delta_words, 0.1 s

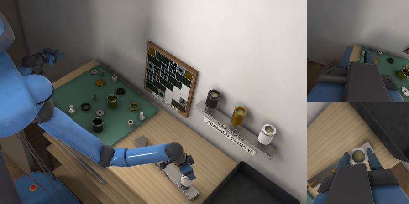R 278 1424 899, 44 89 13, 29 -1 -96, 56. L -432 1341 1599, 55 32 77, 81 -1 -58, 42. Base. Camera 1573, 5 73 68, 100 -8 0

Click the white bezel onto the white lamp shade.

R right 1 down 4 tipleft 1 close 12 L right 4 up 1 near 1 tipaway 0 B500500500
